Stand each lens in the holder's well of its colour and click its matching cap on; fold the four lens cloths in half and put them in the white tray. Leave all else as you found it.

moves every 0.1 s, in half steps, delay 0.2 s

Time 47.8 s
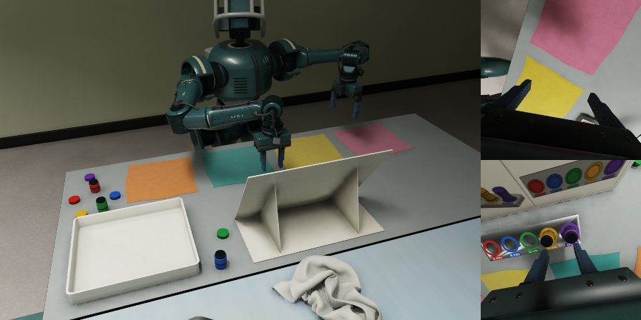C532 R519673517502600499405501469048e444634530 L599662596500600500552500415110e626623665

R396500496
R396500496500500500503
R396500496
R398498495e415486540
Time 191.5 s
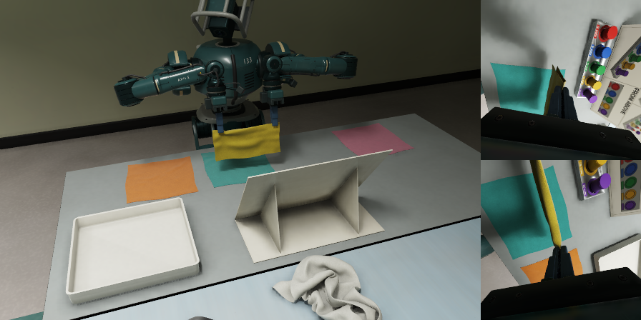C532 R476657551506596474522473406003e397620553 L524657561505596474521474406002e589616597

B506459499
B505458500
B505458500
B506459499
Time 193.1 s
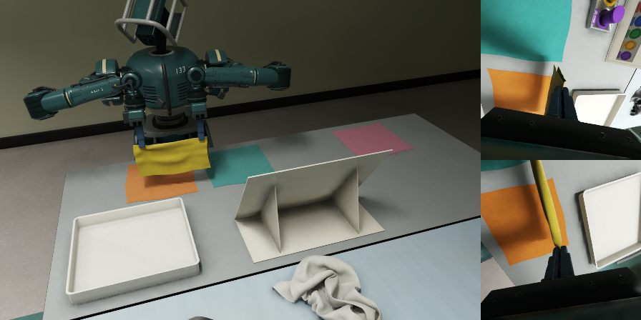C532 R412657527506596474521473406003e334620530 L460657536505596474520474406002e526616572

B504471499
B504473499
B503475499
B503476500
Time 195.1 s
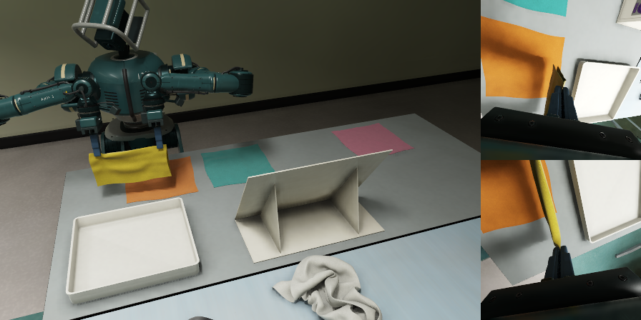C532 R382657516506596474521473406003e305620520 L430657525505596474520474406002e498616561

hold
hold
R501500487498500500500 L501500489498500499500
R504500474496500499500 L504500476496500499500
R508500457493498498500 L508500459493498498500
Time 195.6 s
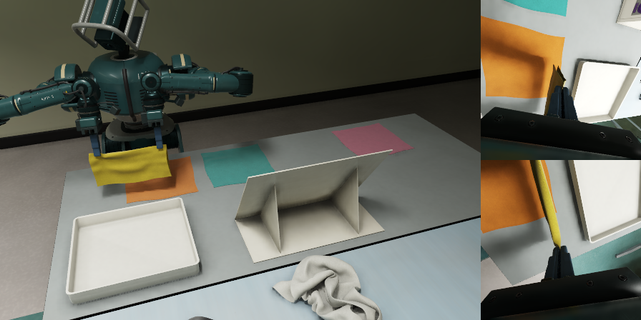C532 R382657516506596474521473406003e305620520 L430657525505596474520474406002e498616561

R512500441489498497500 L511500446489498497500
R515500422487498497500 L512500427487498497500
R518500409484496496500 L515498414485496498500
R518498402483496496500 L518498409483496496500
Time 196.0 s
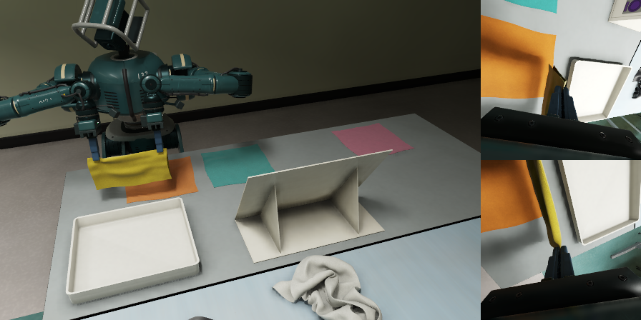C532 R384657505508595469521468408003e306621519 L432657515507595468520468408002e496617560

R518498402481496497500 L518498409480498495500
R520498400480496495500e515504494 L519498406480496495500
R519498398480496495500e517504494 L519498404481496497500
R519498396480496495500e523504492 L517498403481496497500
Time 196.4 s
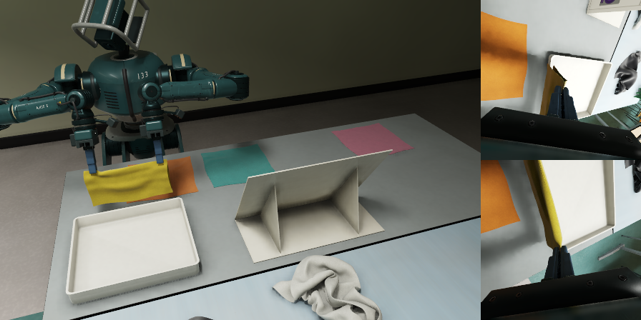C532 R388657485511590458523457413003e309622518 L436657496511590458521457413002e493618557

R519498398480496495500e527508491 L517498403480498495500
R519498398482496494500e527504493 L518498402480498495500
R520500402482496494500 L518498407483496496500e470506481
R520498402480496495500 L518500409483496496500
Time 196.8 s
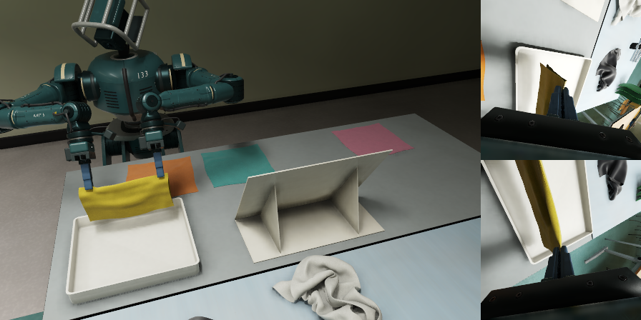C532 R393656463516584447523445420003e314623516 L440657476515583447522445419002e488619553

R521500406480496495500 L519500411480496495500
R519506415484498496500 L519506419483498496500
R518506425487498497500 L517506428485500498500
R518506432487500497500 L516506434487500497500
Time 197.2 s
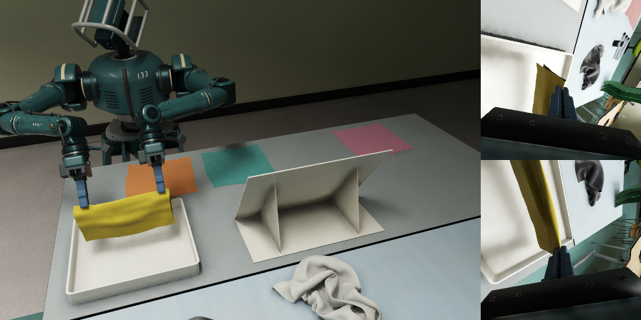C532 R397657443520576438523435428003e322625515 L444657457519576438523435427002e480621548

R518508433486500495500 L517510436489500497500
R519510435488500495500 L517510436489500497500
R519510437489500497500 L517510438487500497500
R519510444489500497500 L517510444489500497500
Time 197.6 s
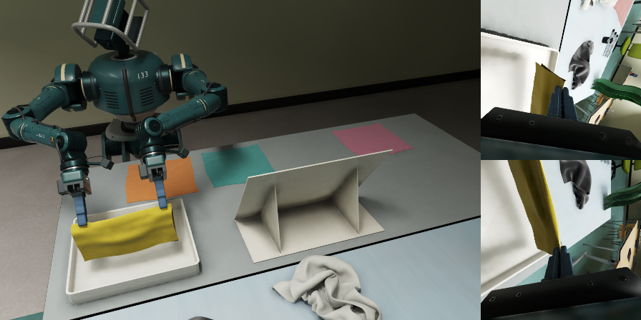C532 R401659429522570432521429433003e332628514 L448659443521570432521429433002e473624544

R517508452489500497500 L514510451491500496500
R510506466 L508506465493500498500
R507504478496500499500 L505504478
L503502489496500501500
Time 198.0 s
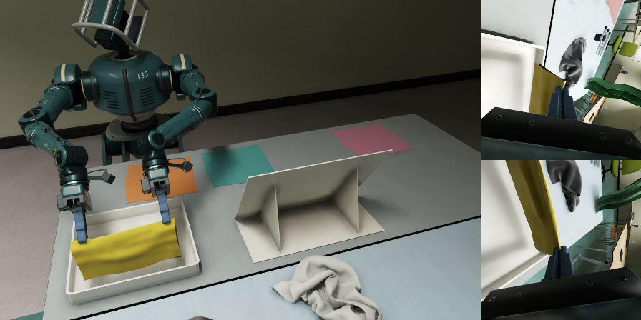C532 R405661418524565428520424438003e343630515 L451661432523565428519424438002e465627542

hold
R500500500 L500500500
hold
hold
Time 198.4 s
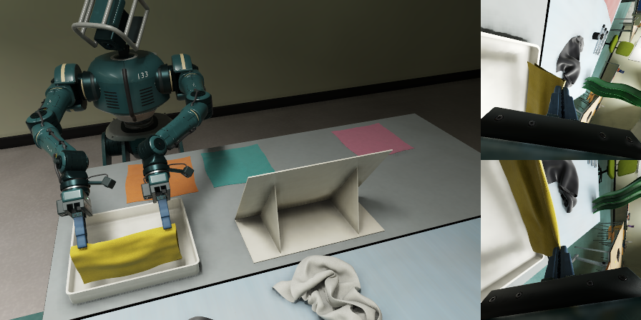C532 R406661416524564427520423439003e345630515 L452662430523564426520423439002e464627541

hold
hold
hold
hold
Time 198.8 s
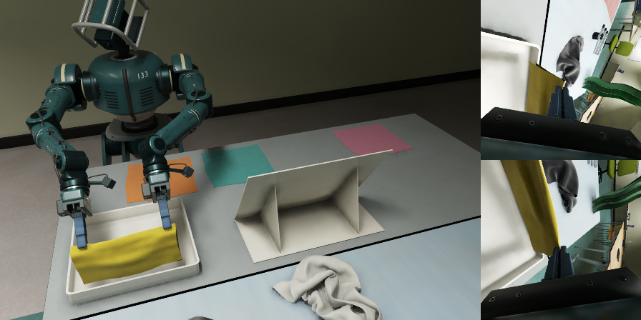C532 R406661416524564427520423439003e345630515 L452662430523564426520423439002e464627541

hold
hold
hold
hold
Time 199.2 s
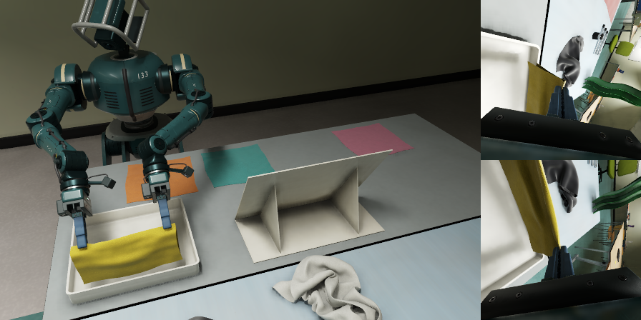C532 R406661416524564427520423439003e345630515 L452661430523564426520423439002e464627541

hold
hold
hold
R500510500 L500510500
R501520498 L500520498
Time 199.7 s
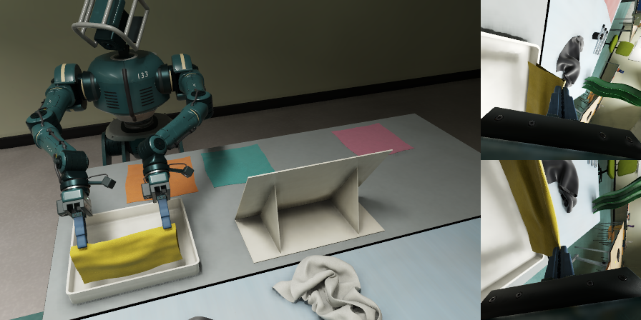C532 R406661416524564427520423439003e345630515 L452661430523564426520423439002e464627541

R501528498 L500528498
R501528498 L500528498
R500528500 L500528500
R499528502 L500528502
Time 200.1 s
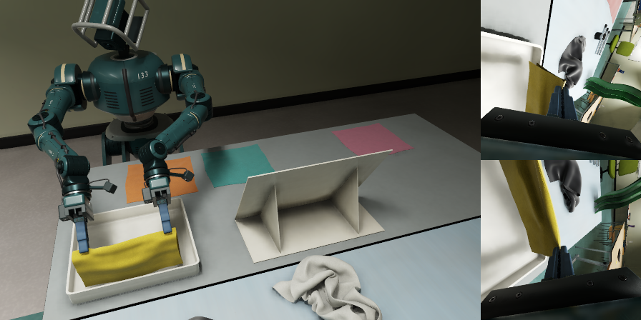C532 R406666416524564427520423439003e346633515 L452666430523564426520423439002e463630541

R496524509 L498526509502500500500
R494524518502500500500 L496524517
R493524522 L493522522502500501500
R493522522502500501500 L493522522
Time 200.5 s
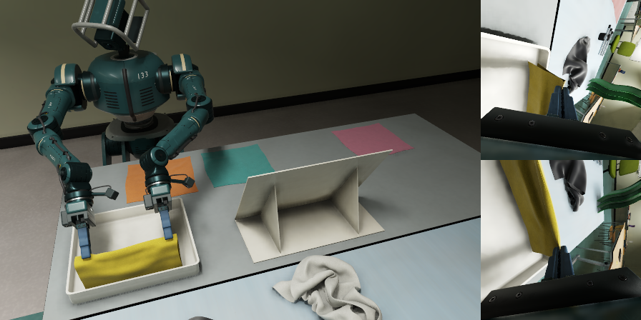C532 R405672417524564427519423439003e343636515 L451672431523564427519423439002e465632542

R493522522 L491524523502500501500
R493522522502500500500e471506499 L494524524
R491524523502500500500e474502496 L494524524502500501500
R494522524502500501500 L493522522
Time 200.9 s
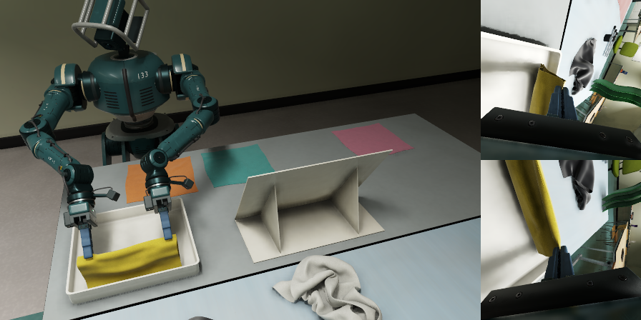C532 R404676422524565428519424438003e336638515 L449677436522566428520424438002e470633543

R494522524502500501500 L491522523502500500500
R492524525502500501500 L494522524504500499500
R491524523 L493522522
R493520520502500500500 L493522522502500501500
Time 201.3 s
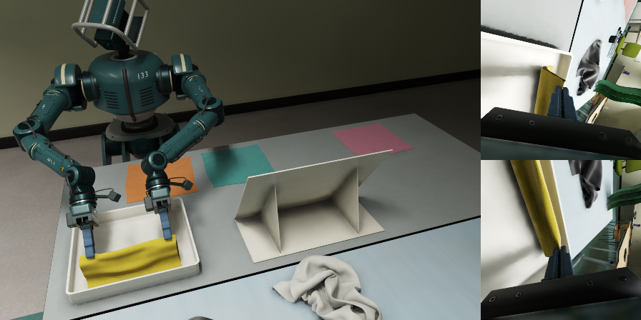C532 R402681427523567429520425436003e331639515 L448681441522567429520426436002e473635545

R493522522504500501500 L493522522502500501500
R493522522 L493522522
R493522522 L493522522502500501500
R494522524502500500500 L494524524
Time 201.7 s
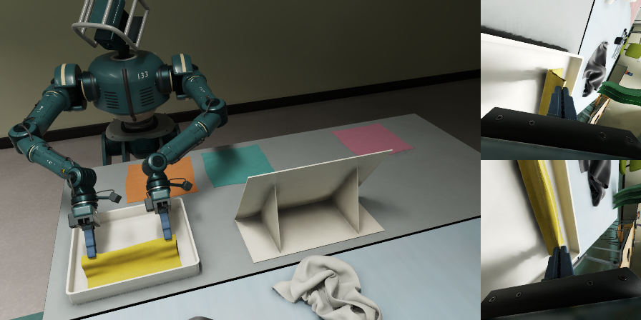C532 R400686432523568430520427435003e327641515 L446686446522568430521427435002e476637546

R493522522 L493522522502500500500
R493522522502500501500 L493522522502500500500
R491524523502500501500 L491522523502500501500
R493522522502500501500 L493522522502500501500
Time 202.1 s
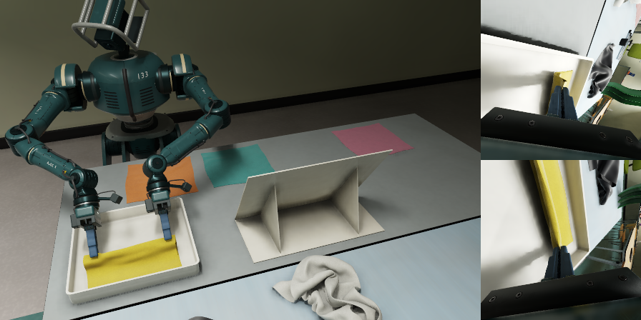C532 R399690437522569431520428434003e323643516 L445691451521569431521428434002e478639547

R495518520 L495518520
R496514516502500500500 L497514513502500500500
L498508507
hold
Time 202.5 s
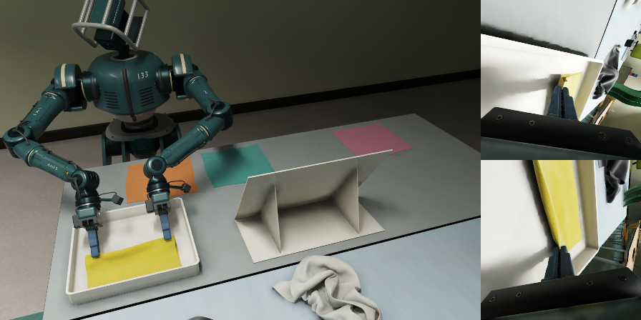C532 R398694441522570432521429433003e321645517 L444695455521570432521429433002e480640548

hold
hold
R500500500500500500514 L500500500500500500515
L500500500500500500514
hold
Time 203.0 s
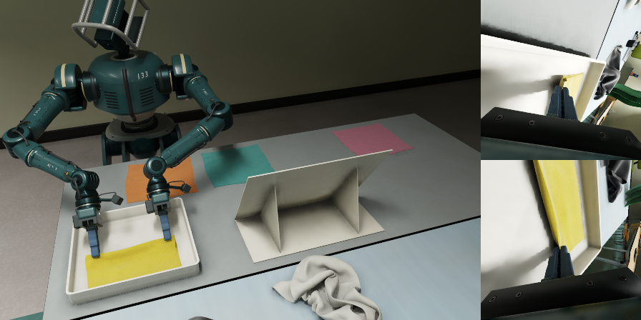C532 R398695441522570432521429433003e320645517 L443695455521570432521429433003e479640548

hold
hold
hold
R498500509 L498498509
R496498517 L494498518
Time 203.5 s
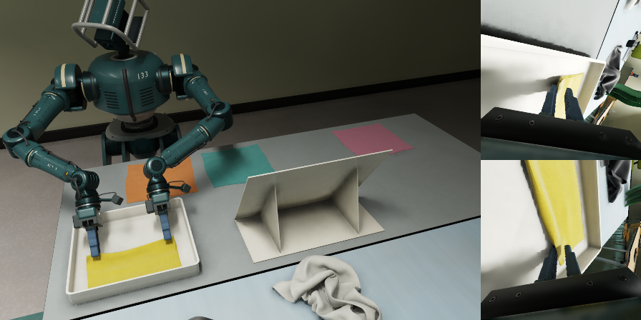C532 R398695441522570432521429433017e320645517 L443695455521570432521429433016e480640548

R493498522 L493498522
R493494520 L495496522
R494484518502500501500 L496484517502500501500
R496470517507500502500 L494470516507500502500
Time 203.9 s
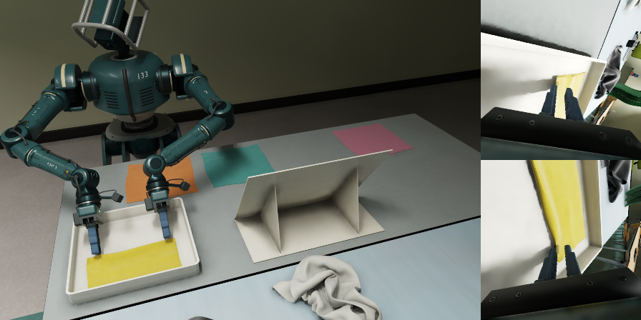C532 R396694444522570432521429433017e317645517 L442695459521570432521429433016e482640549

R496454516511500503500 L496454516511500503500
R495444520516500504505 L495444520516500504504
R495444530518500506500e495454495 L497442530518500506500
R497450546518500506504 L495450547520500505500
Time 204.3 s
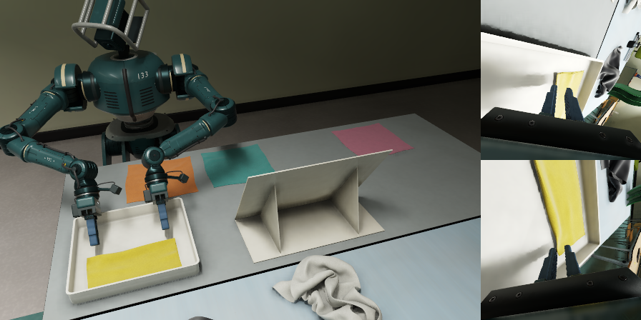C532 R395687448521574436522433429017e315640517 L441687462519575436523433429017e484635550

R497466571520500507500 L497466569520500505500
R498482591522502507504 L499482587522502505506
R500490603524502506500 L501492601522502507500
R501494609524502506504e494498501 L502496605524502506504e541484531
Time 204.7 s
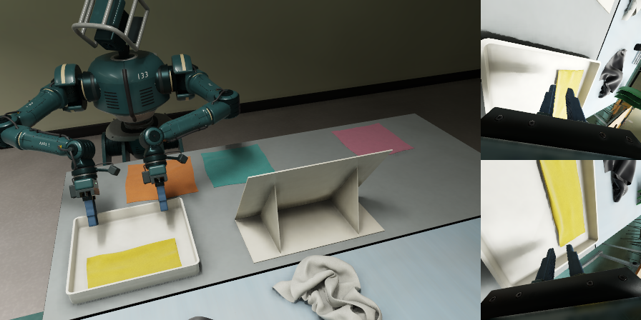C532 R394678460517583447525445421026e313633517 L440678474516583447525445420024e489630553

R501498611524502506500e500492500 L502500607524502506500
R501502611524502506503e504490499 L504502606524500506503
R503506611524502506500e510492498 L505506608524500506500
R507510610522502507500 L507510608524502506500
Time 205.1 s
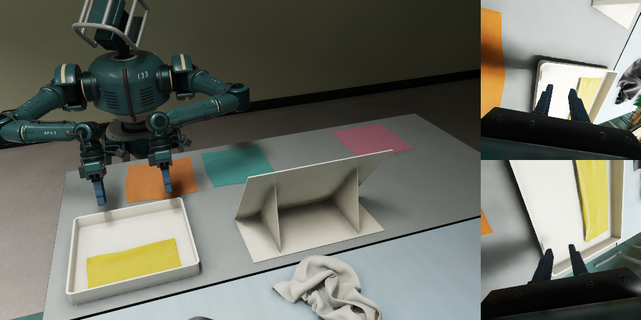C532 R394677483512592462526460412034e312632517 L440677496511592461525460412033e498627560

R510514611522502507500 L509514607524502506500
R512518611522504507500 L511516607522502507500
R512522611524504506500 L513522606522502507500
R513524608522502505500 L514526604522500505500
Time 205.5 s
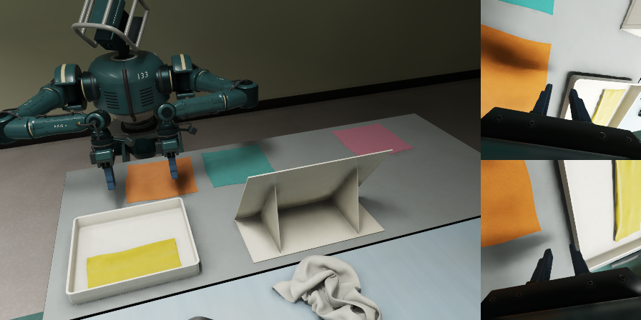C532 R395679506507597476527475407034e316633516 L442679518506597476525476406033e505628568

R513522598520502505500 L512524596522500505500
R511520590520502505500e532516496 L510520586520500505500
R510516572516500504500e524510496 L508516570516502504500
R506514556511500503500 L506514556513502503500
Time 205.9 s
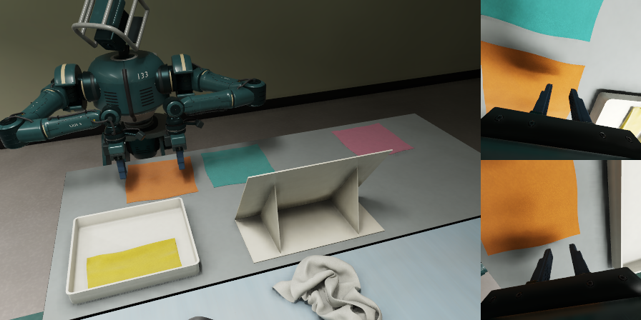C532 R396683528502600491526490404034e322637515 L444684539502600491525491404033e512631577

R504510538509502502500 L506510538
R504506524 L503506522506500500500
L501502510
R500500502
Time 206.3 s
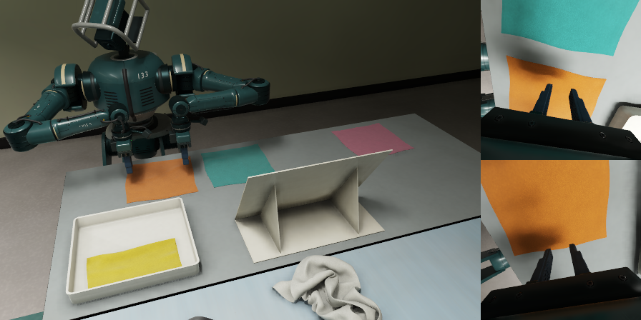C532 R397686539500600499525498403034e326639515 L445686550500600498524498403033e514632582

hold
R500500500
R500502500 L500502498
R500512500502500500500 L500514500
R500526500 L500528500
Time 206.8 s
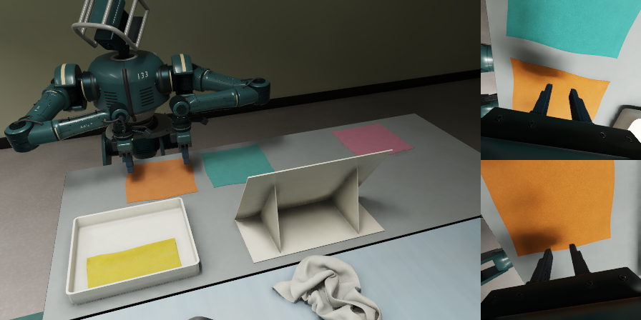C532 R398686540501600499525499403034e326639515 L445686551500600499524500403033e514632582

R500540500 L502540500
R500548502500498500500 L502548500
R500544502 L502544500e500512502
R500532500 L500532500
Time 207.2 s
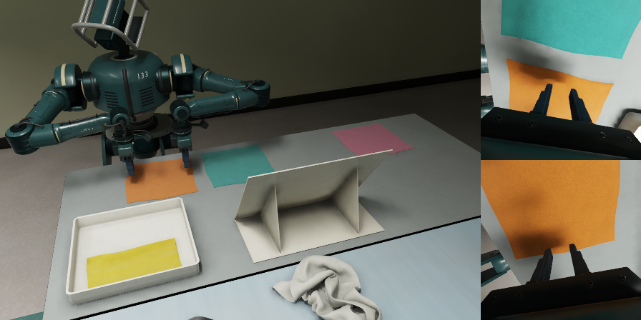C532 R398692540501600500525500403034e325643516 L446693551500600500525500403033e514636582

R500524500 L500522500
R500518500 L500518500
R500514500 L500514500
R500512500 L500512500
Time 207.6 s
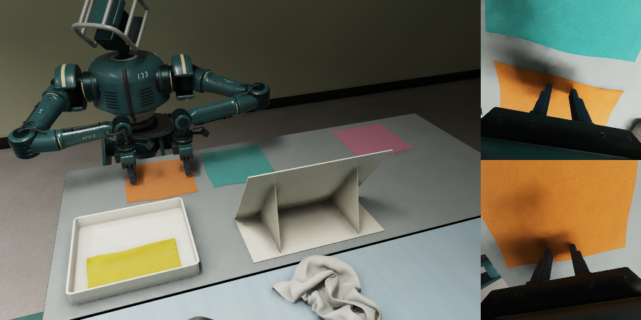C532 R398699540501600500526500403034e325646516 L446699551500600500525499403033e514638582

R500508500 L500508500
hold
hold
R500506500502500500495 L500504500500500500495
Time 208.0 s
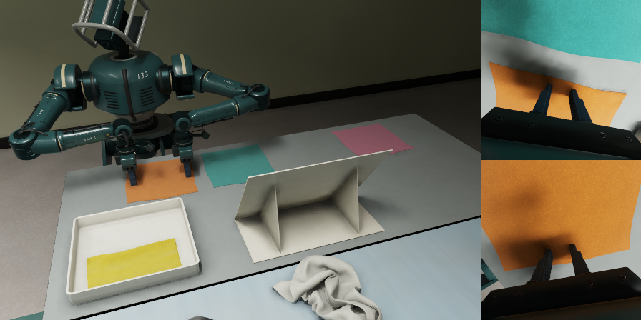C532 R398700540501600499526499403034e325647516 L446701551500600499525499403033e513638582

hold
hold
hold
R500506500500500502494 L500504500500500500494
hold
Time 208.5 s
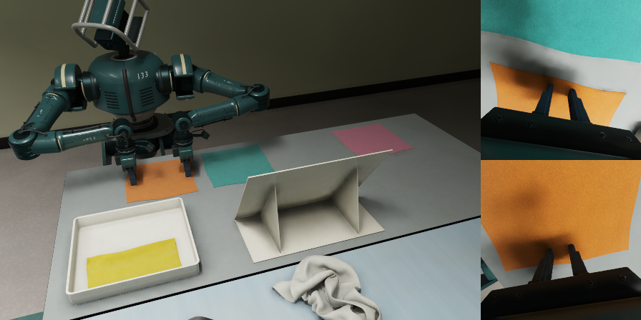C532 R398700540501600500526499403030e325647516 L446701551500600499524499403029e513638582

hold
hold
R500506502502500500494 L500504500500500502495
hold
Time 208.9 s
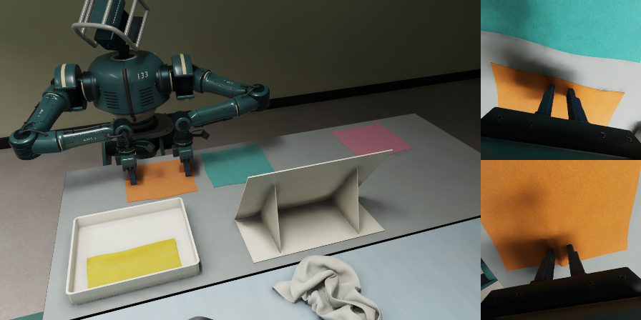C532 R398700539500600499526499403025e325647516 L446701551500600499524499403024e513638582

hold
hold
R499506502502500500495 L502506500500500500495
hold
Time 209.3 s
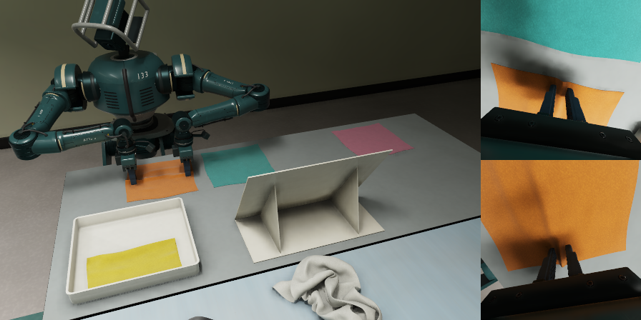C532 R398700539501600500526500403020e325647516 L446701551500600499524499403020e514638582

hold
hold
R500506502500500502495 L500506502500498500494
hold
R500504502502500500497 L500506502502500500500
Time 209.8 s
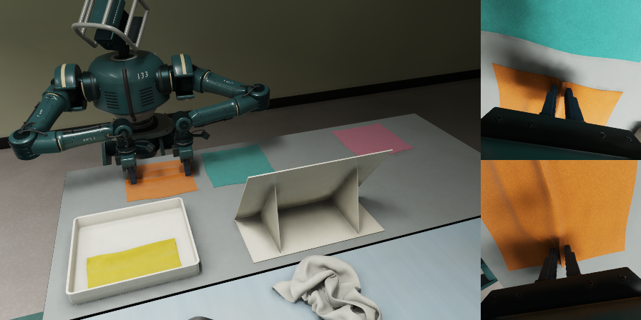C532 R398700540501600500526500403012e325647516 L446701550500600499524499403012e514638582

hold
R498506500502500500497 L500506502502500500497
hold
R500504500500500500505
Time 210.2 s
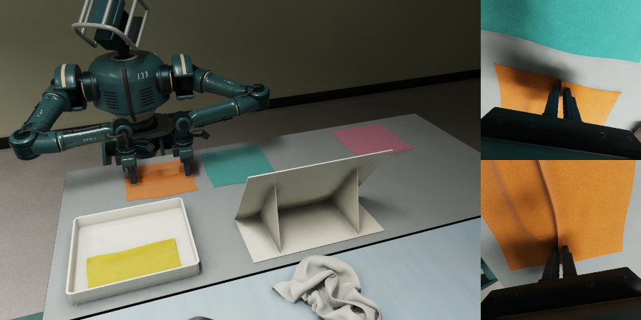C532 R398700540501600500526500403004e325647516 L446701550500600499525499403006e514638582

hold
R500504500500500502495 L501506504502500500495
hold
L500506502
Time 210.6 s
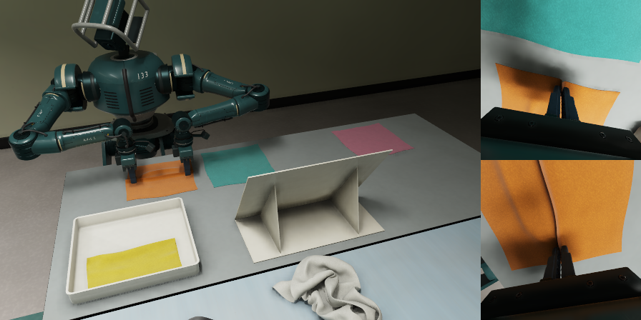C532 R398700540501600500526500403005e325647516 L446701550500600499525499403003e513638582

hold
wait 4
R500492498 L500492502500500500500
R500476498 L502478500
R501460496498500499500 L501460496
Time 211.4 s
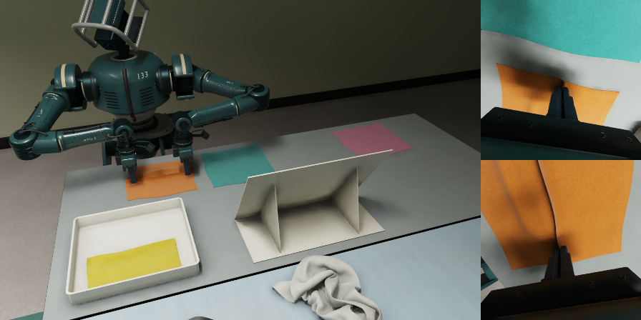C532 R398700540500600500526500403003e325646516 L446701550500600499525499403002e514638582

R501452496 L501450496498500500500
R500450494498502500500 L501450496
R501450496498502500500 L503450495498500499500
R501450496498500500500 L502448493
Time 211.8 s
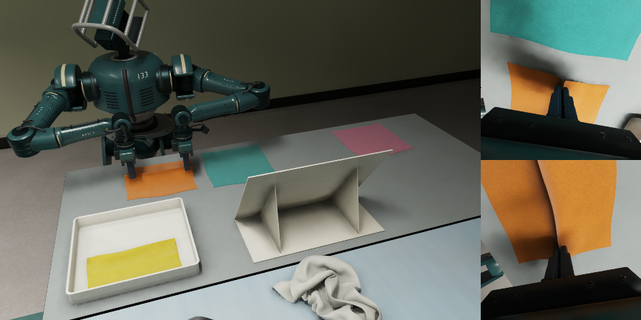C532 R398692539501600499526499403003e326642515 L446692550500600498525498403002e514634582

R500450494 L501450496
R500450494498500499500 L500450494
R500452492496500499500 L502450491498500499500
R500450485496500499500 L500450485496500499500
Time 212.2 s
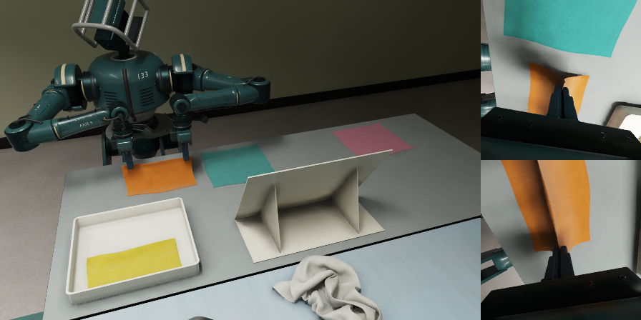C532 R398681538501600498525498403003e326636515 L446682549500600497525497403002e514629582

R503452479494500500500 L503452479494500500500e495470495
R504450466489500499500 L504450466491500498500
R503450456487500497500e488434503 L503450456486500495500
R503450448484500496500e487432505 L504450450484500496500
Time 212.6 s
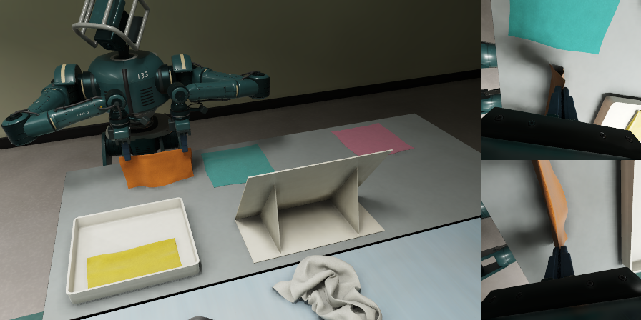C532 R399671534502600493526493404003e327629514 L447671545501600493525493403002e513624581

R502452442484500496500e487456505 L502454444484500496500
R502462435484500496500e491478504 L502460435484500496500
R500470428483500496500e484484504 L500468428483500496500
R499478414480500495500e483490504 L499478416480500495500
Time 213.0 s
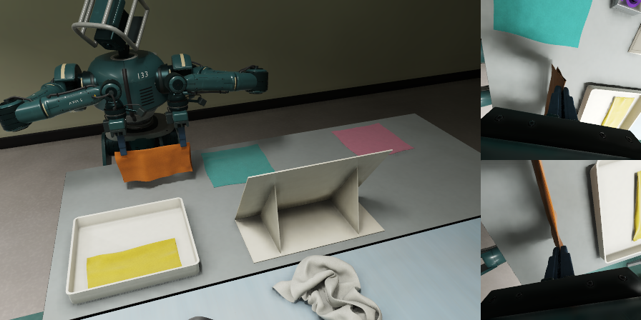C532 R399661523505598483525483405003e324619515 L447661534504599483525483405002e510619576

R498486402480498495500e478498503 L497488406480498495500
R495494392480498495500e480502503 L497494398480498495500
R495498392480498495500 L494498396480498495500
R496502394480498495500 L494502396478498493500
